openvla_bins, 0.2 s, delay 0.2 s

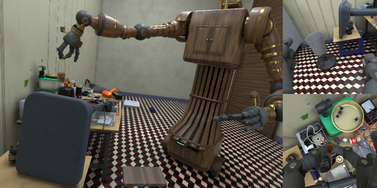R -426 -204 884, -59 75 29, 27 -16 95, 8, tips 0 -13 144, 23 79 144, 0 13 145, -23 79 144. L 327 96 597, -97 10 -23, -22 10 97, 126, tips 0 76 145, 23 -74 147, 0 -74 147, -23 -74 147. Camera 731, 15 -97 -20

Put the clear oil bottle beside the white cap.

148 128 112 123 112 111 0 128 128 128 128 128 128 128 128 128 128 128 128 128 128 128 128 128 128 201 128 125 128 128 133 128 128 133 128 128 133 128
